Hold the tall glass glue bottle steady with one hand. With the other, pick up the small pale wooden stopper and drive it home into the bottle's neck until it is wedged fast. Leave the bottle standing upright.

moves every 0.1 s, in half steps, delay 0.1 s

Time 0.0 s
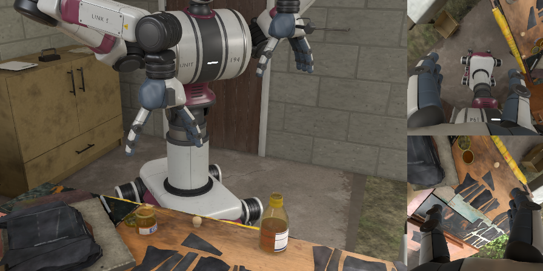C522 R478587448500600500590500544126t500425645i523574647m500574647r477574647e410516487 L554563517500600500410500456126t500576645i523426647m500426647r477426647e601495581

hold
Ri500503499r500503499
Ri500511495r500511495
Ri500517491r500517491
Ri500519489r500519489
Ri500516489r500516489
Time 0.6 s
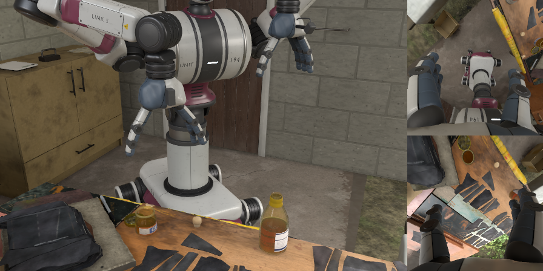C522 R478587448500600500590500544126t500425645i523586641m500574647r477586641e410516487 L554563517500600500410500456126t500576645i523426647m500426647r477426647e601495581

Ri500512491r500512491
Ri500508493r500508493
Ri500505496r500505496
Rt500501500m500499500 Lt500499500i500501500m500501500r500501500
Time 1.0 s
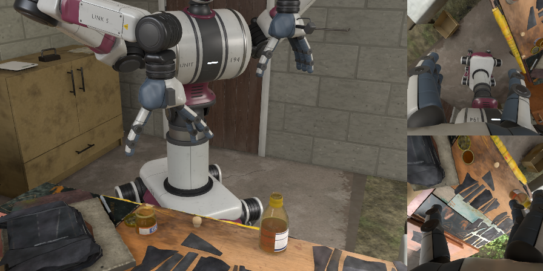C522 R478587448500600500590500544126t500424645i523602629m500574647r477602629e410516487 L554563517500600500410500456126t500576645i523426647m500426647r477426647e601495581

R500502500t500509500m500491500 L501502498498502499500t500495500i500505500m500505500r500505500
R501506503t500512500m500488500 L499508496496504499500
R504512506t500511500m500489500 L497516491490508499500t500496500i500504500m500505500r500505500
R508518509t500509499m500490499 L496526486485512499500t500496500i500504500m500504500r500504500
R509526511t500507499m500489499 L496536480479518499500t500496502i500502501m500502501r500502501
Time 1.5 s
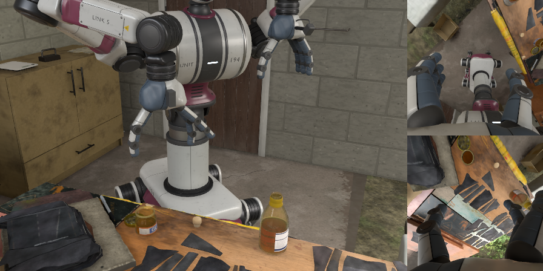C522 R479589449500600500590500544107t500436645i523603629m500561647r477603629e410517486 L554565516500600495408498460120t500570645i523432647m500432647r477432647e602496581

R511534516501500498500t500506500m500489500 L498544474473520499500t500485504i500508502m500507502r500507502
R515542520t500507500m500488500 L497548472471522499500t500498501i500501500m500502500r500502500e520516502
R516548522t500507500m500487500 L494548473471522499500t500489502i500506501m500506501r500507501e520518498
R517554525501500498500t500508500m500488500 L495550471468522500500t500505498i500496499m500496499r500496499e520520498
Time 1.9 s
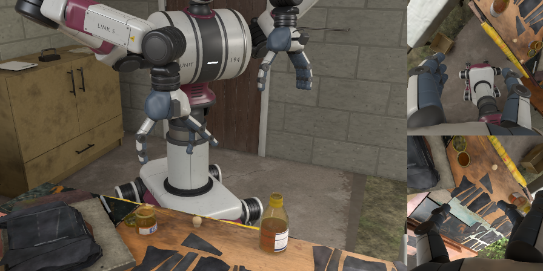C522 R481597452501600500590499544085t500444645i523603629m500547647r477603629e412518485 L553574510499597477404493474108t500563648i523437648m500437648r477437648e605499581

R519556525t500509500m500488500 L495550471468522500500t500496500i500502500m500502500r500502500
R518556527t500509500m500495500 L495552471468520500500t500507497i500497499m500496499r500496499
R518556527501500498500t500509500m500495500 L496552469468520502500i500498499r500497499
R517554525t500509500m500496500 L495552471468518502500m500497499e523534482
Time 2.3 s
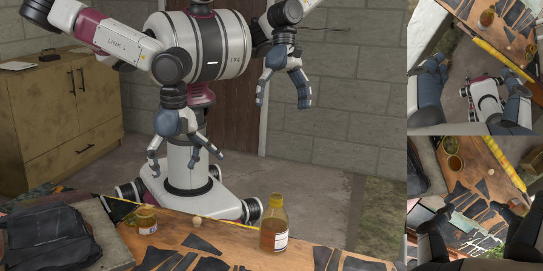C522 R485608458501600500590499544065t500453645i523603629m500535647r477603629e416521482 L552585503495590457401490491109t500563647i523436648m500436648r477437648e608502579

R516548522501500498500t500509500e515520486 L494548473472516503500e544568475
R516548522t500511500e505516491 L494548473472514503500e578628469
R518550523501500496500t500504499i500499501m500492498r500499501 L496552469468514502500e591674473
R520554523t500514497i500495504m500476493r500495504 L499556464465512503500e573684482
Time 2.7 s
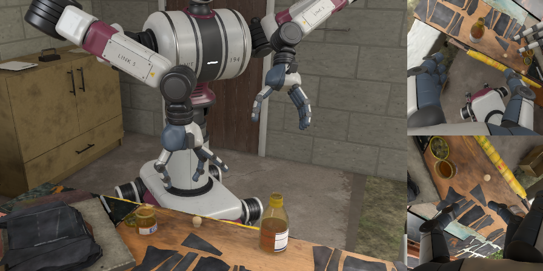C522 R489619463503600501590497544051t500463645i523603629m500531647r477603629e419524479 L550595497487579440401488506115t500567645i523434647m500434647r477434647e621525573

R519554525t500503500i500499500m500497500r500499500 L499560464463510503500e549672493
R517552525t500502500i500501499m500508502r500501499 L497560463461508502500e531658502
R515548524501500498500 L495562463461506502500e516652508
R515542520 L491558463465506503500e504646514
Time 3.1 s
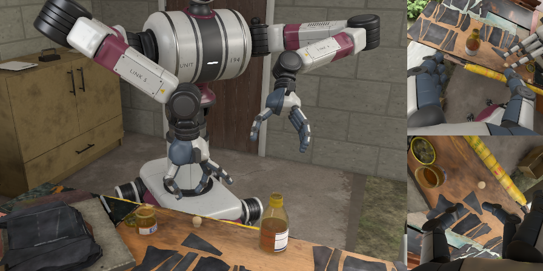C522 R493630468503600501590496544040t500468645i523602630m500526646r477602630e426528476 L550607489481561423402490516115t500567645i523434647m500434647r477434647e628558573

R508526513 L479538474474508502500e491660527
R504512506 L489522484481504500500e479676546
R501506503 L505520491487498500500e465676562
R501506503 L506518489488498498500e446664560
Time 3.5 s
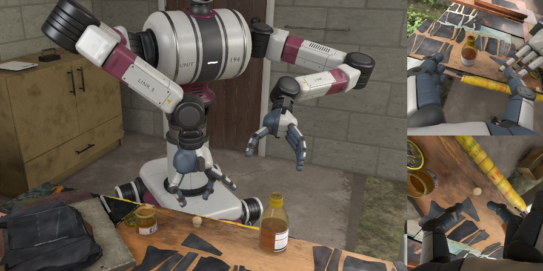C522 R494635470504600502590496544045t500468645i523602629m500531646r477602629e428529475 L547613484477549416403492522115t500567645i523434647m500434647r477434647e626583577

R501506503 L506518489490498499500e430652559
R501508503 L505518491490498499500e418636557
R501506503 L503518491489500501500e412616551
R503506503 L503518491489500501500e405602546
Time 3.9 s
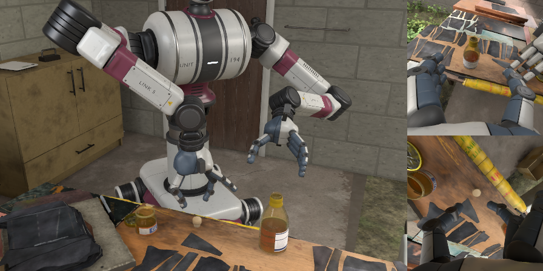C522 R495637471504600502590495544045t500468645i523602629m500531646r477602629e429530474 L548617482478542412403494522115t500567645i523434647m500434647r477434647e609619591

R503508505 L501528484485498499500e372608555
R504512506 L500544475477498499500e351604560
R503510505501500498500 L497546476475498498500e378572550
R503510503 L498538480480498498500e424538532
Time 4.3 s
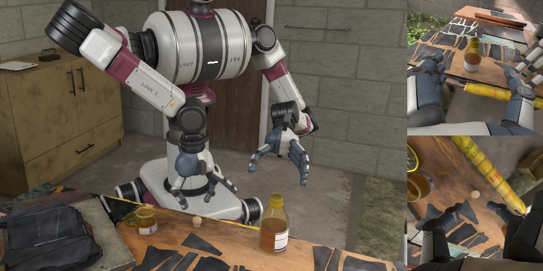C522 R495638472504600502590495544045t500468645i523602629m500531646r477602629e430531474 L548624478477532408403497523115t500567645i523434647m500434647r477434647e584637602

R502506501 L498522487485498499500e461516517
R501504503 L498514493492500499500e482508509
L497506497496500501500e492504504
R500502500 L499504497
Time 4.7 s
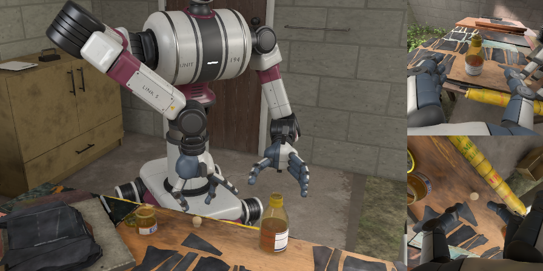C522 R496639472505600502590495544045t500468645i523602629m500531646r477602629e431532474 L548628476478524405403500522115t500567645i523434647m500434647r477434647e579639604

hold
hold
R500504500t500501500m500499500 L496508492t500498500i500501500m500501500r500501500
R500508500t500504500m500495500 L496518482t500489500i500509500m500510500r500509500
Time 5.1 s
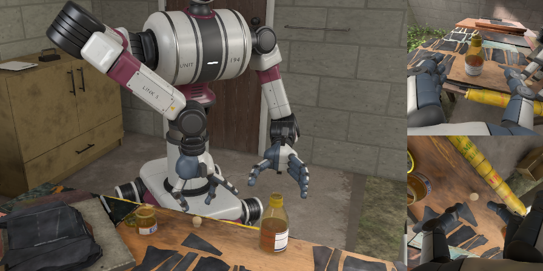C522 R496640472505600502590495544045t500468645i523602629m500531646r477602629e431532473 L548629475478523405402500522115t500567645i523434647m500434647r477434647e579640604

R500516500 L492534466t500488500i500511500m500511500r500511500
R500524500t500504500m500495500 L489550450t500490500i500511500m500511500r500511500
R500532500t500501500m500499500 L487558432498500499500t500494500i500510500m500509500r500510500
R500536500t500508499i500498502m500488497r500498502 L483558425t500495500i500504500m500504500r500504500
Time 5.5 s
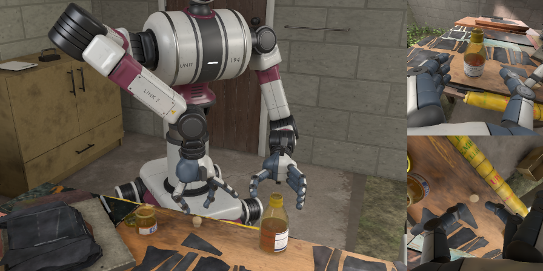C522 R496644472505600502590495544036t500472645i523602629m500526646r477602629e433534473 L546637467478523405402500522092t500556645i523446647m500446647r477446647e575640597

R500534500t500502500i500501500m500499500r500501500 L483544429t500495500i500504500m500504500r500504500
R500528500502500501500t500507498i500498502m500489497r500498502 L487528443t500501500
R500518500t500499501i500500499m500504502r500500499 L490516459t500489501i500509500m500509500r500509500
R500512500 L494508473t500497500i500501500m500501500r500501500
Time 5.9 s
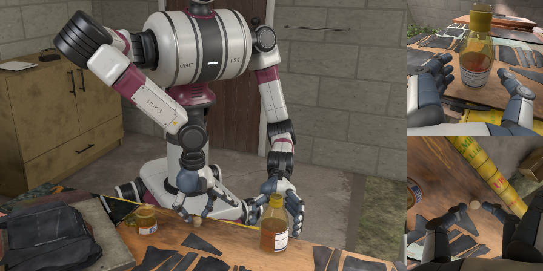C522 R496650472505600502590495544027t500475644i523602630m500520645r477602630e435537472 L543645454478522405403500522085t500553645i523451647m500450647r477450647e572639588

R500506500i500503497m500506502r500503497 L496504486t500488500i500505500m500506500r500505500
Ri500502498r500502498 Lt500501499i500497500m500497500r500497500
hold
Rt500505500i500504497m500495500r500504497 Lt500500499i500504500m500504500r500504500
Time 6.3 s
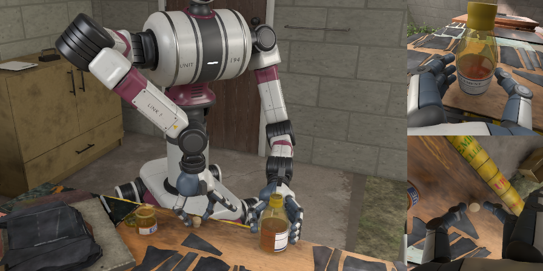C522 R496651472505600503590495544032t500474645i523598633m500524647r477598633e436538471 L542646451478522405402500522077t500548645i523453647m500453647r477453647e570639584

Lt500496500i500504500m500504500r500504500
Rt500506500m500494500 Li500504500m500504500r500504500
Rt500505500m500494500 Lt500496500i500505500m500505500r500505500
Rt500505500m500494500 Lt500496500
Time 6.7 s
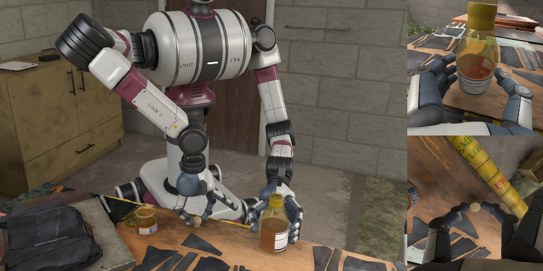C522 R496651472505600503590495544021t500479645i523602629m500518647r477602629e436538471 L542646451478522405402500522069t500545645i523458647m500458647r477457647e570639584

Rt500506498i500499500m500490496r500499500 Lt500496500i500505500m500505500r500505500
Rt500518492i500496503m500473486r500496503 Lt500496500i500505500m500505500r500505500
Rt500528485i500494505m500459474r500494505 Lt500501500i500505500m500500499r500500499
Rt500531483i500494505m500457471r500494505 Lt500495499i500502499m500503499r500503499
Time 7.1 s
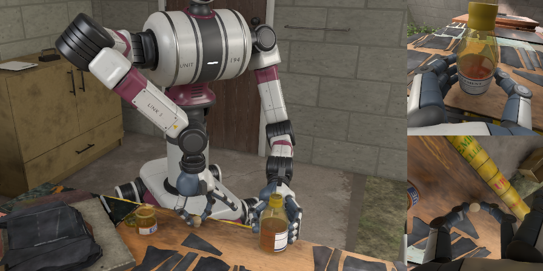C522 R496651472505600503590495544017t500481645i523600631m500516646r477600631e436538471 L542646451478522405402500522064t500543645i523462647m500461647r477461647e570639584

Rt500531483i500494505m500456471r500494505 Lt500481497i500508499m500509499r500509499
Rt500530484i500493505r500493505 Lt500468492i500514497m500516498r500516498
Ri500493504r500493504 Lt500465490i500517497m500518497r500518497
Ri500493504r500493504 Lt500465490i500519497m500519497r500519497
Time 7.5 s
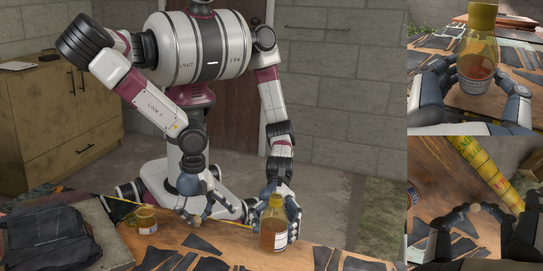C522 R496651472505600503590495544016t500482644i523591638m500516646r477591638e436538471 L542646451478522405402500522060t500540645i523463646m500462646r477462646e570639584

Ri500493504r500493504
Ri500493504r500493504 Lr500520497
hold
Ri500494503r500494503
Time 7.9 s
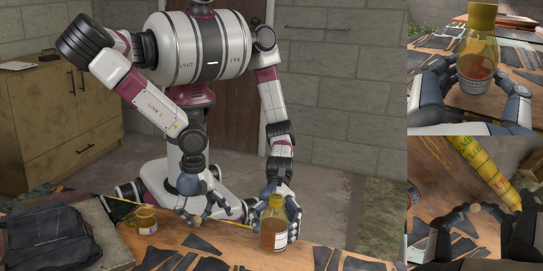C522 R496651472505600503590495544016t500482644i523583642m500516646r477583642e436538471 L542646451478522405402500522060t500540645i523463647m500463646r477462646e570639584

Ri500495503r500495503
R500494500
R500484500
R500466500e485484506 L502502501
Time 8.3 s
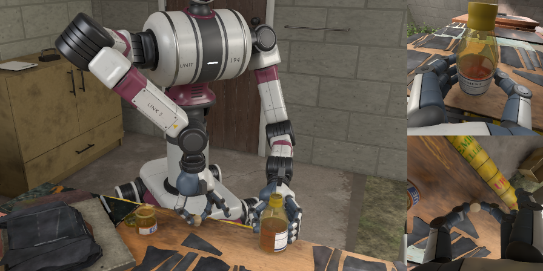C522 R496650472505600503590495544016t500482644i523578645m500516646r477578645e435537472 L542646451478522405402500522060t500540645i523463647m500463646r477462647e570639584

R502444501e480474510
R508424496500502500500e480462515 L500504500
R518408491e484454518
R530404485500504500500e494456517
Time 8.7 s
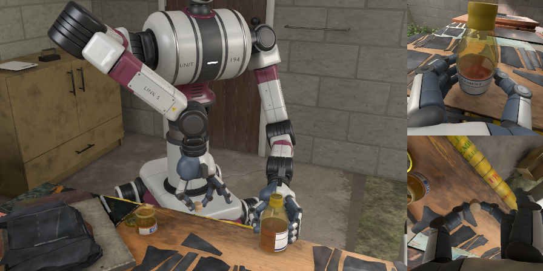C522 R497635471505600502590495543016t500482644i523578645m500516646r477578645e431529474 L542646451478522405402500522060t500540645i523463647m500463646r477462647e571638584

R544408477500506500500e512460515
R556416470e527470509
R566422467500504500500e540480505
R573430463500506500500e554486503
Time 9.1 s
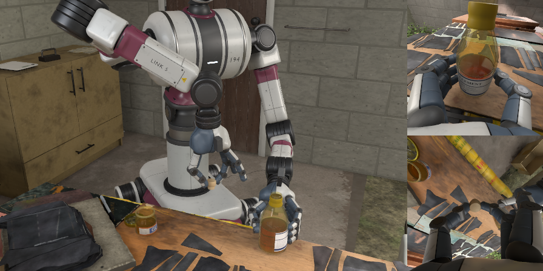C522 R506619467505600502591495541016t500482644i523578645m500516646r477578645e433524476 L542646451478522405402500522060t500540645i523463647m500463646r477462647e570638584

R578436461e562488504
R583448458500504500500e569498502
R587458455500504500500e580508501
R587474455500504500500e585516503
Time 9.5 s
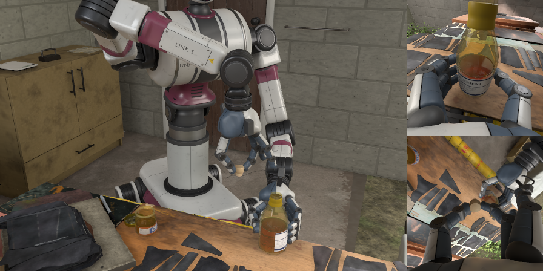C522 R523606458505600502593495538016t500482644i523578645m500516646r477578645e446522477 L542646451478522405402500522060t500540645i523463647m500463646r477462647e570639584

R583490458e583528502
R569502464
R549510472
R531512483
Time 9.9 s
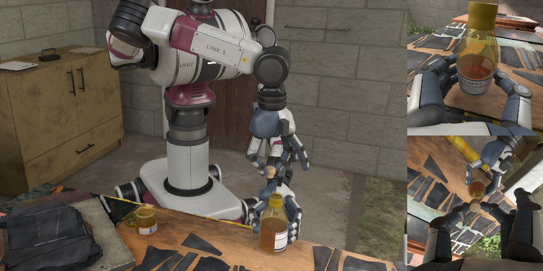C522 R539604451504600503593495536016t500482644i523578645m500516646r477578645e463527478 L542646451478522405402500522060t500540645i523463647m500463646r477462647e570638584

R516512490
R506510496
R501506498498500499500
hold
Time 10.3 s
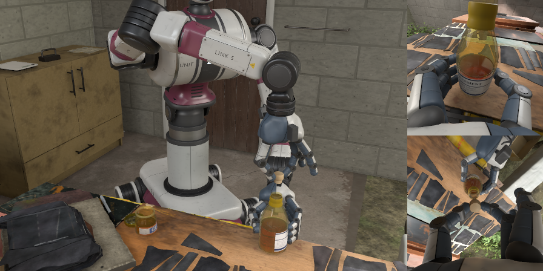C522 R542607449505600502593495536016t500482644i523578645m500516646r477578645e468530478 L542646451478522405402500522060t500540645i523463647m500463646r477462647e570638584

hold
hold
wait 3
R500510500
R499520502
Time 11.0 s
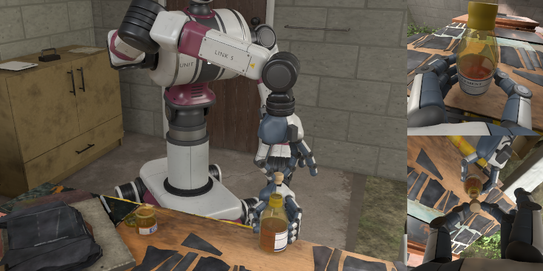C522 R542607449505600502593495536016t500482644i523578645m500516646r477578645e468530478 L542646451478522405402500522060t500540645i523463647m500463646r477462647e570638584

R499528504
R499530504
R499526502
R500518500
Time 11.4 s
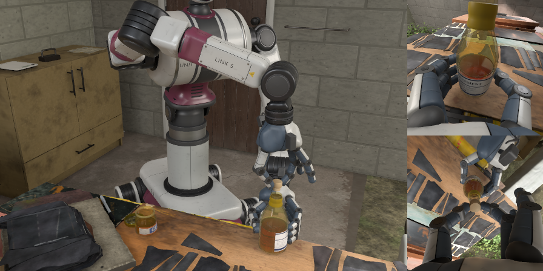C522 R542613450505600502593495536016t500482644i523578645m500516646r477578645e468532477 L542646451478522405402500522060t500540645i523463647m500463646r477462647e570638584

R501512498
R501510498
R501508498
R501508498
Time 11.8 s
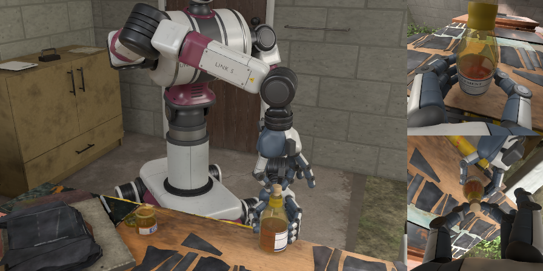C522 R542615449505600502593495536016t500482644i523578645m500516646r477578645e468533477 L542646451478522405402500522060t500540645i523463647m500463646r477462647e570638584

R501508498
R500510500
hold
hold
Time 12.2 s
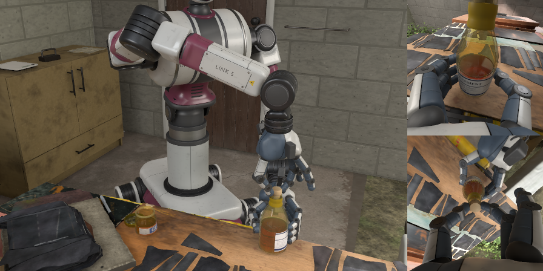C522 R542617449505600502593495536016t500482644i523578645m500516646r477578645e469534477 L542646451478522405402500522060t500540645i523463647m500463646r477462647e570638584

hold
R500504500
R500510500
R501516498
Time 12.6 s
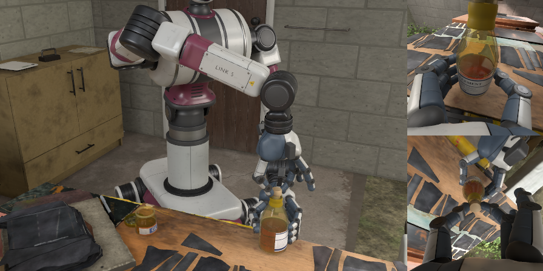C522 R542617449505600502593495536016t500482644i523578645m500516646r477578645e469534477 L542646451478522405402500522060t500540645i523463647m500463646r477462647e570638584

R501520498
R501526498
R501530498
R501532498
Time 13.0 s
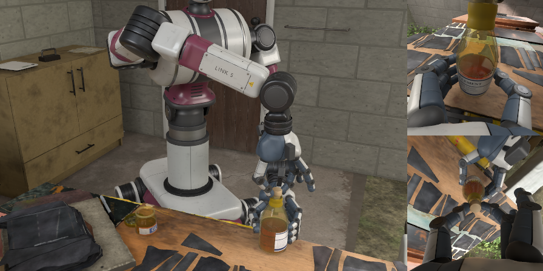C522 R542617449506600501593494536016t500483644i523578645m500516646r477578645e469535477 L542646451478522405402500522060t500540645i523463647m500463646r477462647e571638584

R501534498
hold
R501534498
hold
R501534498
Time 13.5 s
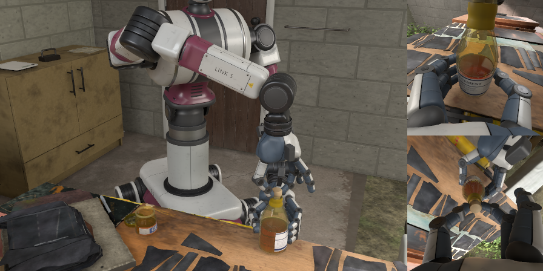C522 R542618449506600501593494536016t500482643i523578645m500516645r477578645e469535477 L542646451479522405402500522060t500540645i523463647m500462647r477462647e571638584

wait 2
R501506498 Li500520495m500520496
R500506500
R500504500
R500500500
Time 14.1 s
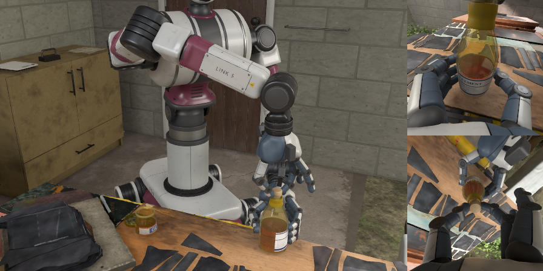C522 R542617449505600502593495536016t500482644i523578645m500516645r477578645e469534477 L542646451478522405402500522060t500540645i523463646m500463646r477462647e571639584

R500500500
hold
hold
Rt500523489m500465481 Lt500473494i500514498m500514498r500515498
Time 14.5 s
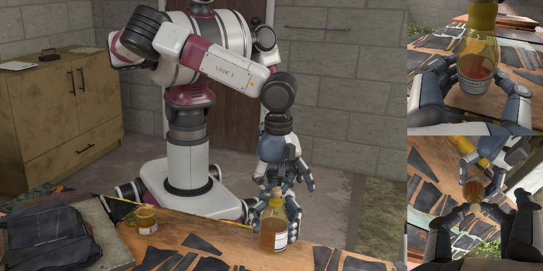C522 R542617449505600502593495536016t500482644i523578645m500516646r477578645e469534477 L542646451478522405402500522060t500540645i523463646m500463646r477462647e571639584

Rt500508497m500487495 Lt500491499i500505500m500505500r500505500
Rt500499500m500501500 Lt500501500i500499500m500499500r500499500
Rt500498500m500502500 Lt500502500i500498500m500498500r500498500
Rt500497500m500502500 Lt500503500i500497500m500497500r500497500
Rt500497500m500503500 Lt500503500i500496500m500496500r500496500
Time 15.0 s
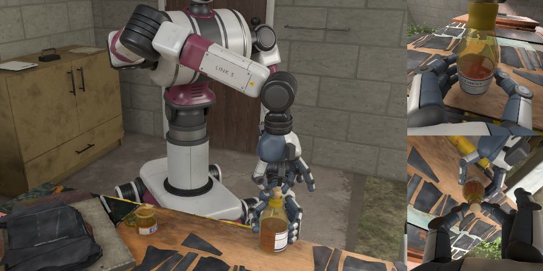C522 R542617449505600502593495536022t500479644i523578645m500519646r477578645e469534477 L542646451478522405402500522065t500544645i523461647m500460647r477460647e570638584

Rt500495500i500512493m500506500r500512493 Lt500504500i500494500m500495500r500495500
Ri500514492m500505500r500514492 Lt500502500
Ri500516491r500516491 Li500497500
Ri500514490r500514490
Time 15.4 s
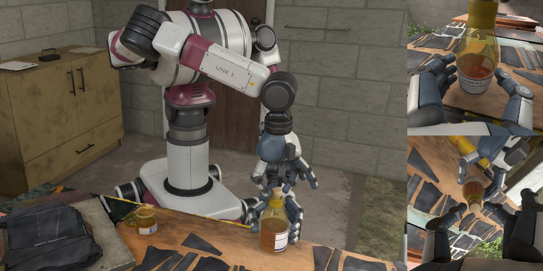C522 R542617449505600502593495536031t500475644i523589639m500524646r477589639e469534477 L542646451478522405402500522072t500546645i523456647m500456647r477456647e571638584

R500502500t500495500i500510492m500505500r500510492 Lt500504500i500496500m500496500r500496500
R500494500t500488500i500507494m500511500r500507494 L503500509t500512500i500488500m500487500r500488500
R500482500 L505496523t500512500i500488500r500488500
R497462503m500507500 L509490543
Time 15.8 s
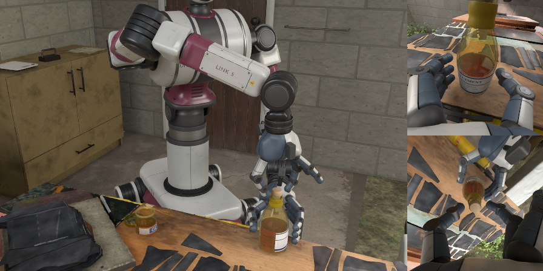C522 R542615449505600502593495536049t500466644i523601630m500533646r477601630e469533477 L543646453478522405402500522090t500554645i523446647m500446647r477446647e571639586

R493446508i500501499r500501499 L513482561t500505500
R480434521 L517466575
R468432534t500499501e453450508 L518452580
R461442540e449452508 L515444568
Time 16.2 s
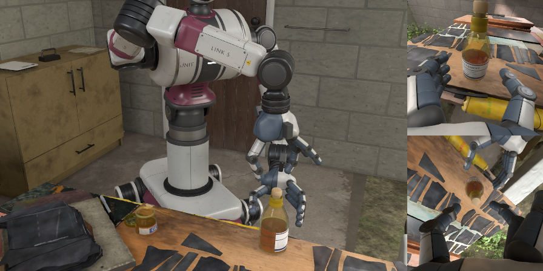C522 R538602453505600501593495536055t500463644i523602629m500535646r477602629e463524479 L546639467479522405402500522097t500558645i523443647m500443647r477443647e575640599

R461460540e453462508 L510446552
R471478530e469476504 L508458532
R483488520 L504472518
R493496508
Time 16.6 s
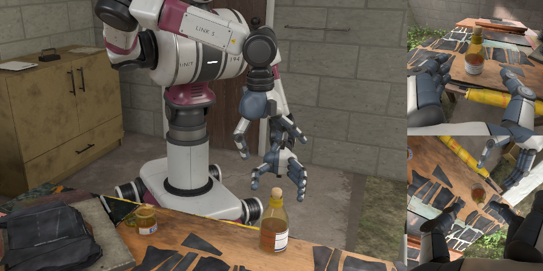C522 R532596460505600501593495536055t500462645i523602629m500535646r477602629e456518480 L548630475478522405402500522098t500559645i523443647m500443647r477443647e577640605

R497498501 L502496501
hold
hold
hold
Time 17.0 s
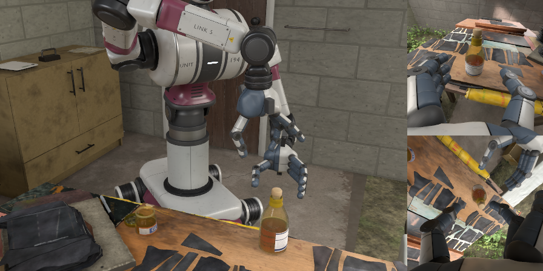C522 R531596460505600502593495536055t500462645i523602629m500535646r477602629e455517480 L548629476478522405403500522098t500559645i523443647m500443647r477443647e578640605

hold
hold
hold
hold
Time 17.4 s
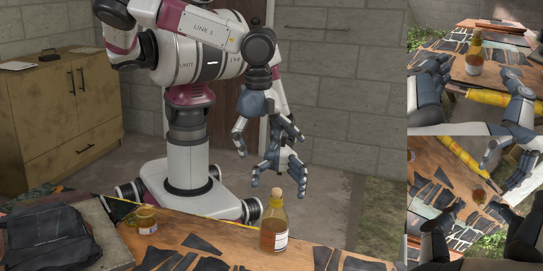C522 R531596460505600502593495536055t500462645i523602629m500535646r477602629e455517480 L548629476478522405403500522098t500559645i523443647m500443647r477443647e577640605

hold
hold
hold
hold
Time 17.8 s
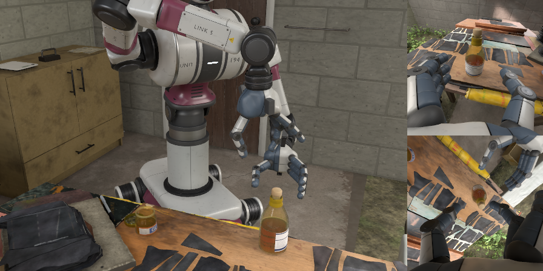C522 R531596460505600502593495536055t500462645i523602629m500535646r477602629e455517480 L548629476478522405403500522098t500559645i523443647m500443647r477443647e578640605

done
